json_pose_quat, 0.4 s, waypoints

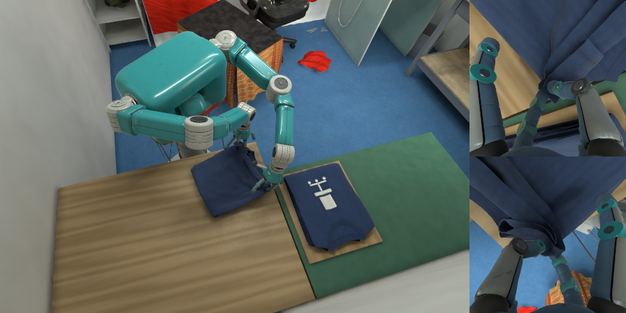R 315 77 73, -2 -9 -100, -93 36 -1, 0, tips 0 -5 121, 75 0 122, 0 7 125, -76 0 122. L 552 -13 74, 0 -29 -96, -93 36 -11, 0, tips 0 9 121, 75 0 122, 0 -4 124, -75 0 122. Base. Camera 760 -451 1132, -34 37 -86, 74 67 0
{"right": {"position": [0.315, 0.077, 0.073], "rotation": [0.037, 0.567, -0.823, 0.032], "gripper": 0.000, "thumb": [0.000, -0.005, 0.121], "index": [0.075, 0.000, 0.122], "middle": [0.000, 0.007, 0.125], "ring": [-0.076, 0.000, 0.122]}, "left": {"position": [0.552, -0.013, 0.074], "rotation": [0.081, 0.553, -0.820, 0.124], "gripper": 0.000, "thumb": [0.000, 0.009, 0.121], "index": [0.075, 0.000, 0.122], "middle": [0.000, -0.004, 0.124], "ring": [-0.075, 0.000, 0.122]}, "base": [0.000, 0.000, 0.000]}

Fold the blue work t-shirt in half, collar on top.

{"right": {"position": [0.313, 0.073, 0.077], "rotation": [0.033, 0.567, -0.823, 0.027], "thumb": [0.000, 0.024, 0.096], "middle": [0.000, -0.035, 0.076]}, "left": {"position": [0.551, -0.017, 0.078], "thumb": [0.000, -0.018, 0.099], "middle": [0.000, 0.036, 0.076], "ring": [-0.076, 0.000, 0.122]}}
